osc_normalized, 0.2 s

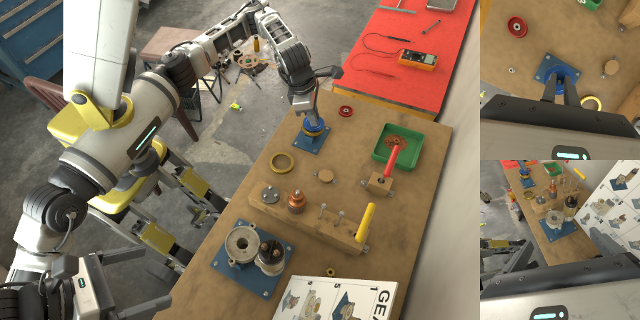R 313 -243 216, 47 67 -58, 88 -40 25, 110. L 419 312 83, 30 8 -95, 23 -97 -1, 15. Base. Camera 559 -257 731, -34 46 -82, 88 46 -11

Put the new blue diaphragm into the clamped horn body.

[0.000, 0.000, 0.000, 0.000, 0.000, 0.000, -1.00, 0.000, 0.001, -0.046, 0.000, 0.000, 0.000, 0.83, 0.000, 0.000, 0.000]
